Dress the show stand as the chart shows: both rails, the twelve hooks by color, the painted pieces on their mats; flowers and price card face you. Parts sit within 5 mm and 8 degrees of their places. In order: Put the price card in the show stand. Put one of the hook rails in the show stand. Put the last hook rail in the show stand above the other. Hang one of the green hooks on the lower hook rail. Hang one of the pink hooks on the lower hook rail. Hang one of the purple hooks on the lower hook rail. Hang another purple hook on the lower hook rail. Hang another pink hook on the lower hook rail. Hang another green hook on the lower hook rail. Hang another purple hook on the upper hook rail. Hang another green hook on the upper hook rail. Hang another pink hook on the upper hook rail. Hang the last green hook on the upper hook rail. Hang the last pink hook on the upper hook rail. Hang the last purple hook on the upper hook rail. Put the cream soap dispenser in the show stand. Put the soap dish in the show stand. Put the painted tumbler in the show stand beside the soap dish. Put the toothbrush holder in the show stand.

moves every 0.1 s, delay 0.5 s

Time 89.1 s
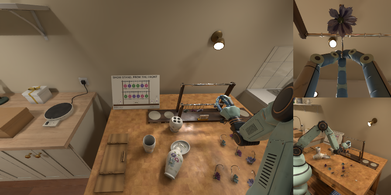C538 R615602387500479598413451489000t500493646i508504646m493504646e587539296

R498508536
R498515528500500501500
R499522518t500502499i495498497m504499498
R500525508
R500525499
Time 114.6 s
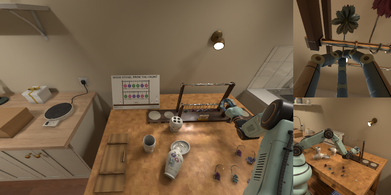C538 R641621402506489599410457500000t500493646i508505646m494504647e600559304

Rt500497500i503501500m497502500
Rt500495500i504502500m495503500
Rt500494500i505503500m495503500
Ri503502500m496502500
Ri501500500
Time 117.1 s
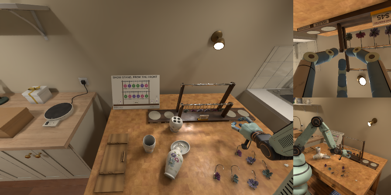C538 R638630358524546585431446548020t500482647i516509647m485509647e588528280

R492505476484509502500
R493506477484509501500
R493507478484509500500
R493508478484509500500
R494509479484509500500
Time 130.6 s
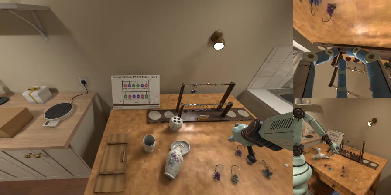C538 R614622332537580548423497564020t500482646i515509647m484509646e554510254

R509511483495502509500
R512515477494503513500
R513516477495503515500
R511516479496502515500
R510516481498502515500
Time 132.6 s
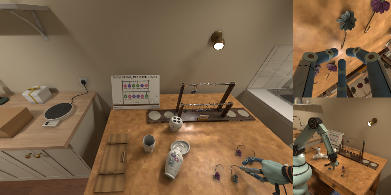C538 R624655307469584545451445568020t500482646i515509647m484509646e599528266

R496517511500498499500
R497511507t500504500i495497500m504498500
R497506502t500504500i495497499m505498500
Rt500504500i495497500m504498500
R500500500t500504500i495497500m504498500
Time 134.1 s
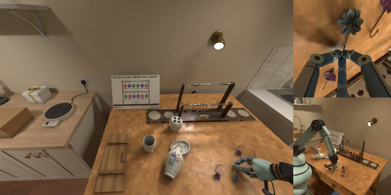C538 R622662312469584544449446567000t500490647i506503647m493504647e603533271

R497463505500498491500
R496459510499497487500
R495462513498496484500
R495467515497496483500
R495471516497496483500
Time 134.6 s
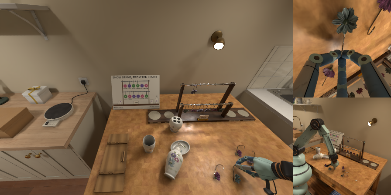C538 R622657312470585544448447567000t500490647i506503647m492504646e600531270

R494473516498497483500
R493474517499498483500
R493474519501498482500
R493475520503499483500
R492474522506499483500
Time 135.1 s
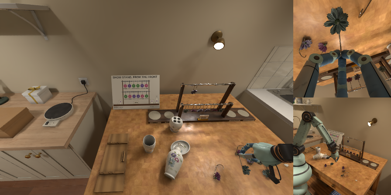C538 R620637318492591540432466565000t500490647i506503647m493504646e577517264

R492474522508498485500
R491473524509498485500
R491472526511498486500
R490472528514498488500
R491472529515498490500
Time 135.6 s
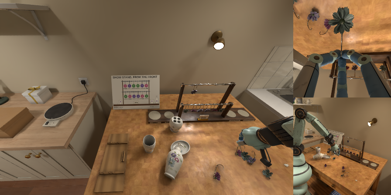C538 R617623328521589541422489562000t500490646i506503647m493504646e559511257

R490473530516497492500
R490474530516496494500
R489475530517496495500
R490476530517496496500
R491477530517495498500
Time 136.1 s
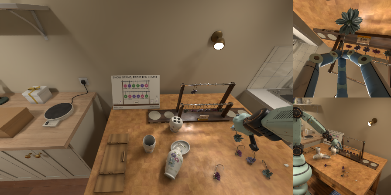C538 R613608343540570559419497558000t500491646i506503647m492504646e551509250

R492478529517494500500t500504498m502498499
R493479529517493501500
R493480529517492502500
R494481528516491503500
R495483526515491505500
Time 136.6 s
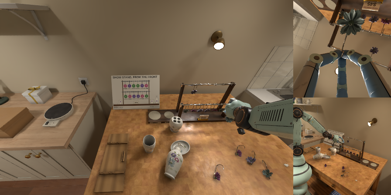C538 R608593360541544580415489551000t500491646i505503647m492504646e551509250

R496485526514491505500
R496484528514489505500
R496485529514488505500
R496485533513488505500
R496486537512489504500
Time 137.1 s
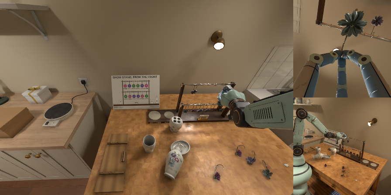C538 R604581376528519594409473532000t500491646i505503647m492504646e555511259

R497489536509491502500m504499498
R498493531506494500500
R499497517
R500499505501499500500
hold
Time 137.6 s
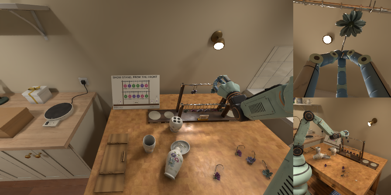C538 R601571393507496600409459505000t500491646i505503647m492504646e563516272

hold
R500499515503500496500
R500497531507499493500
R499498540507499493500
R499501541505499494500
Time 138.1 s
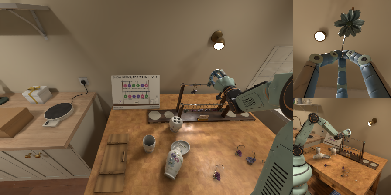C538 R600568403499489599409458494000t500491646i505503647m492505646e567521282

R499507536
R499514529501500499500
R500521519
R500526509
R500526500
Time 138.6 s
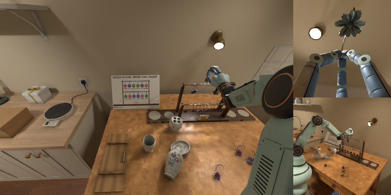C538 R599567416496481598406467490000t500491646i505503647m492505646e570527291

R500525493
R500523490
R501522488
R501516484
R500512480
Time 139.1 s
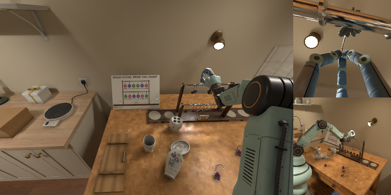C538 R599577428495479598406469489000t500491646i505503647m492505646e573538303

R500509481i499496498m503497498
R501508483
R501510487
R500511492t500502499i498498499m502498499
R500508497t500501500i499500500m501500500
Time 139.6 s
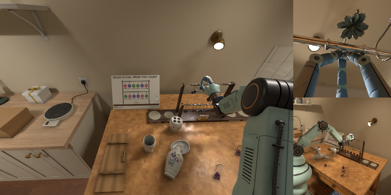C538 R599588421496480598406469489000t500491646i504503646m492505646e575541305

Rt500499500i501501500m499501500
R500501500t500497500i502502500m497502500
Rt500495500i504502500m496502500
Rm496502500
Rm498501500
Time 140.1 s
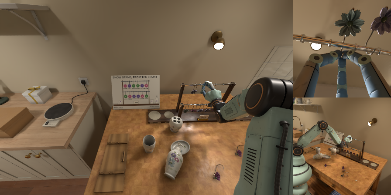C538 R600594414496480598405469489000t500491646i505503647m492504646e576540303

Rt500500499i504502500
Rt500501500
Rt500500501
Rt500499501i502501500
hold
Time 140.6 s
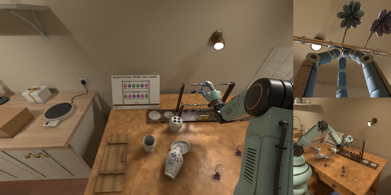C538 R600594414496480598405469489009t500486647i508505647m488507646e576540304

hold
hold
hold
hold
hold
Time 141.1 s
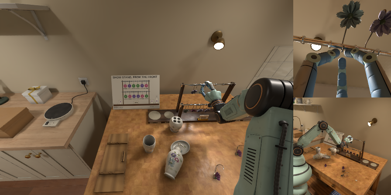C538 R600594414496480598405469489012t500486647i512507647m488507646e576540304

hold
hold
hold
hold
hold
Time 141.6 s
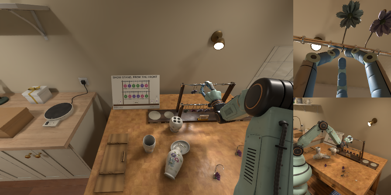C538 R600594414496480598405469489013t500485647i512507647m488507646e576540304

hold
hold
hold
hold
R500500486499501500500t500498500i502501500m498501500
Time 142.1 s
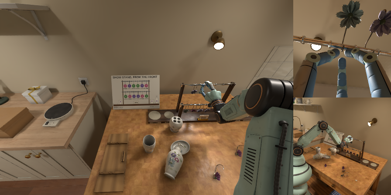C538 R600594414496480598405469489013t500485647i512507647m488507646e576540304

R501500470498501501500t500497500i503502500m497502500
R502501459495501503500m497502500
R502505453492501505500i502501500
R502508452489500508500
R503511452487498510500
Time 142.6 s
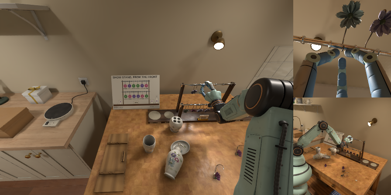C538 R600594413496480598405469490013t500485647i513507647m488507646e576540304

R504513455486497510500
R504513458486497510500
R504513459486498511500
R504514458486499511500
R503516459486499511500
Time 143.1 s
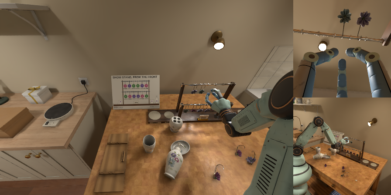C538 R601597389498494600409459496019t500482647i515509647m485509646e575529291

R504517457486500511500
R504518457486502511500
R504518458485503510500
R503519458485503510500
R503520458485504510500
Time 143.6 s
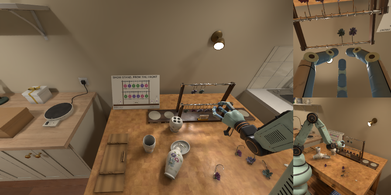C538 R602606366494518598419442506020t500482647i516509647m485509646e574520276

R504521460485504509500
R504520462485504509500
R503522462485505509500
R502522464485505509500
R502523467484504508500
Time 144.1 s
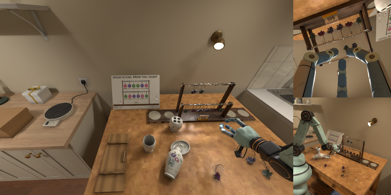C538 R604617342492542590433431526020t500482647i516509647m485509646e572515265

R502523469484503507500
R501525472484502507500
R500527475483501507500
R498532479483500508500
R496535486486498509500
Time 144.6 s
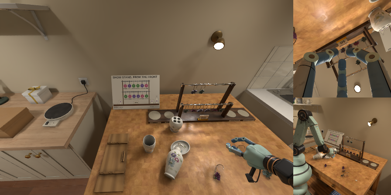C538 R606629321490563577448431550020t500482647i516509647m485509646e572514259

R494534496490496508500
R494529504493496506500
R496516505497498503500
hold
R499500499500500500500
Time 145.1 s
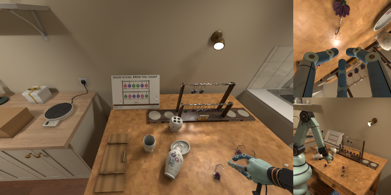C538 R605645307482581556458442570020t500482647i516509647m485509646e578516260

hold
R501501501
R501509507500502500500
R501517511500504500500t500506500i496497500m504498500
R499517510
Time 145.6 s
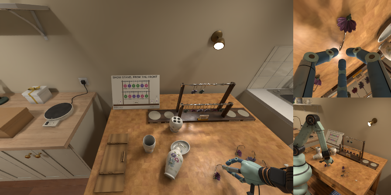C538 R603655307473583548459445573020t500482647i516509647m485509646e589522267

R498512507t500506500i496497500m504497500
R498506503t500506500i495497500m504497500
R499502501t500506500i495498500m504497500
Rt500506500i495498500m504498500
Ri495497500m505498500
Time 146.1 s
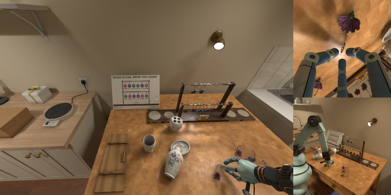C538 R603660310474584549462445574016t500485647i514508647m486508647e591525270

Rt500502499i498499499m501499499
Rt500505497i494496496m505497497
hold
hold
Ri495497497
